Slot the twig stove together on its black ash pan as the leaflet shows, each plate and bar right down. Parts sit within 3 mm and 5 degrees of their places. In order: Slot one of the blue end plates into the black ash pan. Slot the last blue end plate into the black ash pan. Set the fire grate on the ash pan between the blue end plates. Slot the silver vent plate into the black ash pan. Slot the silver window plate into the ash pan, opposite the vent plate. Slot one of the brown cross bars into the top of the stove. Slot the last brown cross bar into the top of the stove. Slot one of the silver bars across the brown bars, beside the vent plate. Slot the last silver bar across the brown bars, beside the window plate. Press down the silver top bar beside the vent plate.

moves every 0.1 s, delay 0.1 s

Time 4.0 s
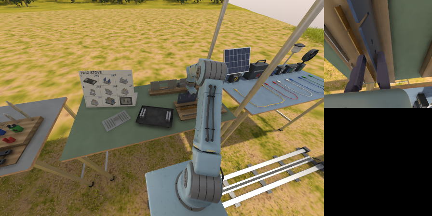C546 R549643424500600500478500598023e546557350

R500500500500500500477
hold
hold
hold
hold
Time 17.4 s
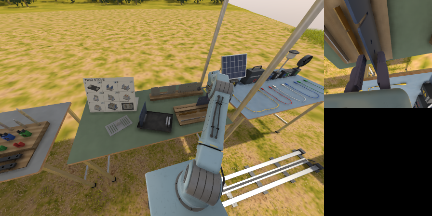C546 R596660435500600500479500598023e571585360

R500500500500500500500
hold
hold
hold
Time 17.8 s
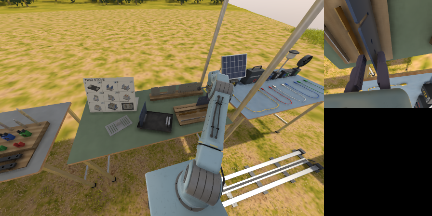C546 R596659435500600500479500598023e571586361

hold
hold
hold
hold
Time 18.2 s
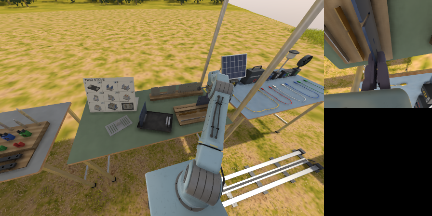C546 R596659435500600500479500598003e571586361

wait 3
R500495500
R500488500
R500477500
R497471498500499500500
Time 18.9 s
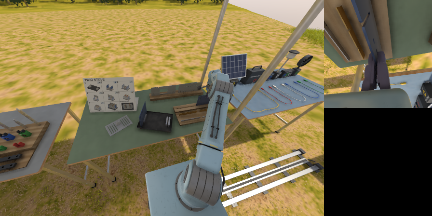C546 R596657435500600500479500598003e571585360

R485470491500494500500
R471475483500489500500
R460482477500485500500e486455479
R456491475500483500500e486460479
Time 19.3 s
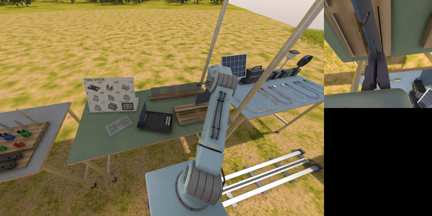C546 R585645429500600500465500593003e566568354

R455495474500483500500e485465480
R455496474499483500500
R454497473499482500500
R455497474500482500500
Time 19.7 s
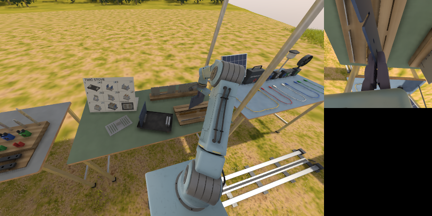C546 R565644417500600500441500581003e559554345

R456496474500483500500
R455497474499483500500
R455497474499482500500
R455497474500482501500
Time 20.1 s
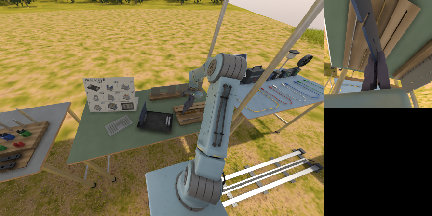C546 R546643406501600500422501562003e551546339

R455497474500483500500
R455497474500483500500e486488489
R454497474499482500500
R458498475500483500500
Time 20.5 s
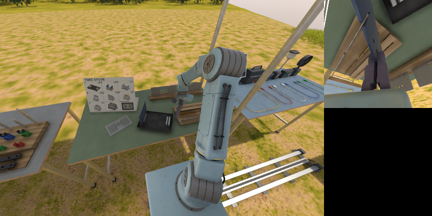C546 R526643395500600500408500540003e544540333

R458500476500483500500
R462501479500485500500
R473504484499490500500
R483506490500494500500
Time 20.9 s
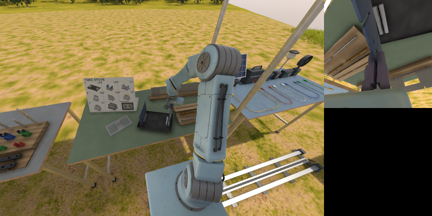C546 R511644386501600500402500520003e539538331

R493505496500497500500
hold
hold
hold
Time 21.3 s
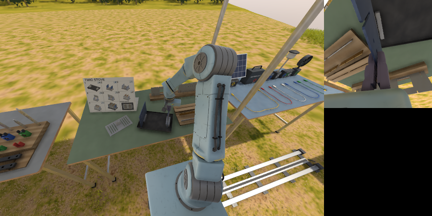C546 R509646384501600500401501516003e536538332

R499500496502500500500
R499502492505500501500
R499506492506500500500
R499509495504500500500
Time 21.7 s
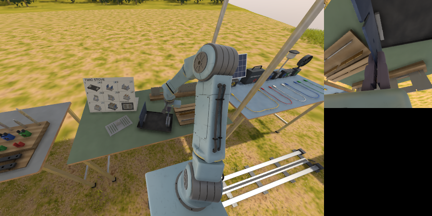C546 R508647382500600505401499516003e536537330

R499511498502500500500
R500510498
R499508496
R499506495
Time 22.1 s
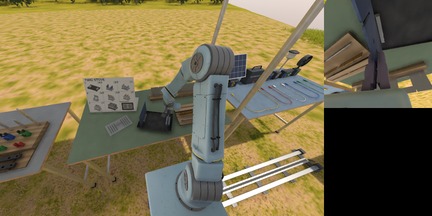C546 R508652381501600508401499516003e534538331

R499503496
R499502498497500500500
R500503501495500501500
R501504503494500502500
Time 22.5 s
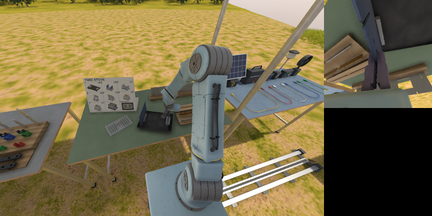C546 R508653381501600506401499516003e534539332

R501506504495500501500
R500507504496500501500
R500505503
hold
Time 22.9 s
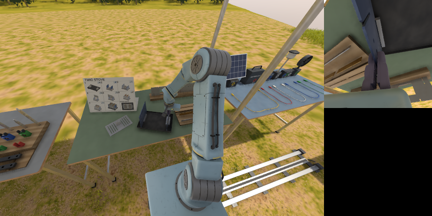C546 R508655382499600500401499516003e536542336

R500500500
R500498500
R500498500500500500500
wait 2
R500499500500500500510
hold
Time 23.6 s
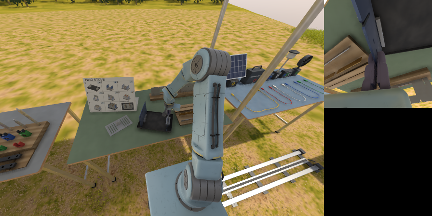C546 R508655382499600500401499516003e536542336

hold
hold
hold
R498501500
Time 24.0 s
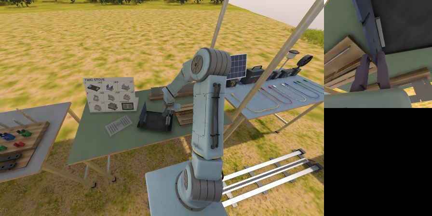C546 R508655383499600500401499516016e536542336

R496501501
R496500501
hold
hold
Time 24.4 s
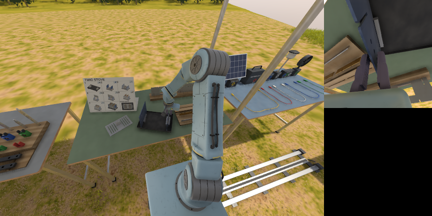C546 R507655383499600500401499516016e535542337

hold
R500488500
R499476500500499500520
R492469499500494500500e505489485
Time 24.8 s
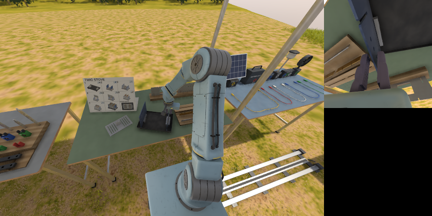C546 R507651383499600500401499516016e535541335

R484471499499489500500
R479480499498485500500
R476491498497483500500
R475499499497482500500
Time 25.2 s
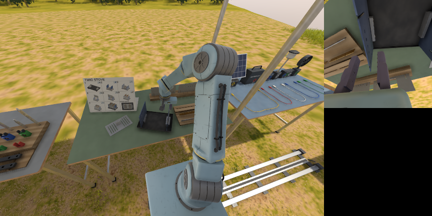C546 R499641382499600497400499495036e535538331

R474501499498482500500
R475502498498482499500
R475502498497482499500
R475502499497482499500
